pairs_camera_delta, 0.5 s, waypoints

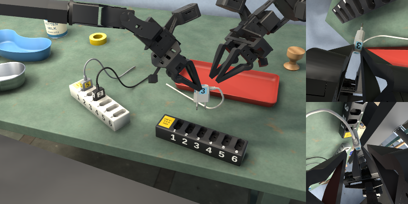R 136 -59 675, -69 72 11, 16 29 -94, 38. L 94 -38 673, 72 60 34, -19 -31 93, 13. Camera 1322, -2 -78 -62

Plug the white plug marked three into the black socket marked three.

R: position x=-19 y=+23 z=+5 rotation rx=+0.5 ry=+0.7 rz=+0.5 | L: position x=+0 y=+0 z=+0 rotation rx=+0.1 ry=+0.0 rz=+0.1 grip=-10
